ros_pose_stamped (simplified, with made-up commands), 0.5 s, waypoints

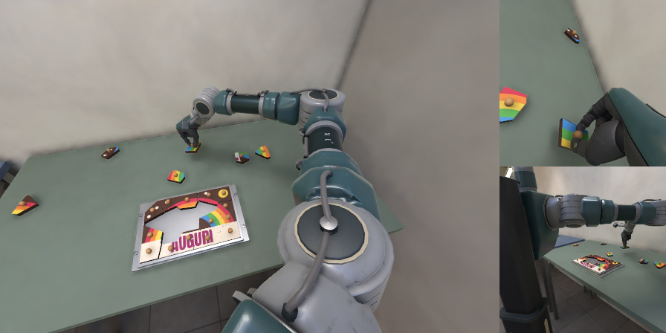R 598 -393 83, 0 -1 -100, 98 19 0, 3, tips 15 33 124, 16 57 126, 7 45 64, -10 42 57, -21 41 52. Base. Head -55 49. Camera 98 -70 582, 38 -54 -75, -82 -57 0
pose: {position: {x: 0.5976, y: -0.3932, z: 0.0827}, orientation: {x: 0.637, y: 0.771, z: -0.004, w: 0.003}}
gripper: {position: 0.0029}
thumb: {thumb_x: 0.0152, thumb_y: 0.0330, thumb_z: 0.1245}
index: {index_x: 0.0158, index_y: 0.0574, index_z: 0.1260}
middle: {middle_x: 0.0068, middle_y: 0.0445, middle_z: 0.0643}
ring: {ring_x: -0.0103, ring_y: 0.0422, ring_z: 0.0573}
little: {little_x: -0.0214, little_y: 0.0414, little_z: 0.0521}
base: {forward: 0.0000, left: 0.0000, turn_left: 0.000}
head: {pan: -0.960, tilt: 0.850}

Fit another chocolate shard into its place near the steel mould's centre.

pose: {position: {x: 0.5292, y: -0.3141, z: 0.0817}, orientation: {x: 0.299, y: 0.954, z: 0.000, w: -0.002}}
gripper: {position: 0.0000}
thumb: {thumb_x: 0.0153, thumb_y: 0.0408, thumb_z: 0.1225}
index: {index_x: 0.0167, index_y: 0.0504, index_z: 0.1233}
middle: {middle_x: 0.0067, middle_y: 0.0445, middle_z: 0.0642}
ring: {ring_x: -0.0106, ring_y: 0.0424, ring_z: 0.0573}
little: {little_x: -0.0209, little_y: 0.0414, little_z: 0.0520}
base: {forward: 0.0001, left: 0.0001, turn_left: 0.000}
